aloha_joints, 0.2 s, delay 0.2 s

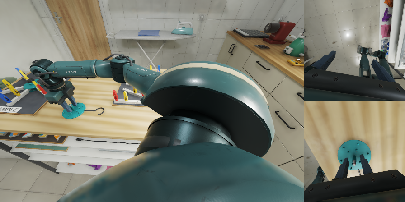R joints 77 31 -77 59 -103 89 7, 598 -252 32, 1 0 -100, 34 -94 0, 34. L joints 127 85 -111 136 -77 99 -129, 292 319 165, 0 0 -100, 0 -100 0, 110. Torso joints 407. Base. Head -65 45. Camera 64 -74 458, 30 -64 -70, -90 -43 0
[2.212, 1.491, -1.938, 2.366, -1.340, 1.721, -2.256, 1.00, 1.344, 0.539, -1.336, 1.035, -1.800, 1.561, 0.126, 0.31, 0.407, 0.000, 0.000, 0.000, -1.128, 0.781]

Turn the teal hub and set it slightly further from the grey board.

[2.212, 1.491, -1.938, 2.366, -1.341, 1.721, -2.257, 1.00, 1.344, 0.539, -1.336, 1.035, -1.800, 1.561, 0.126, 0.00, 0.407, 0.000, 0.000, 0.000, -1.128, 0.781]
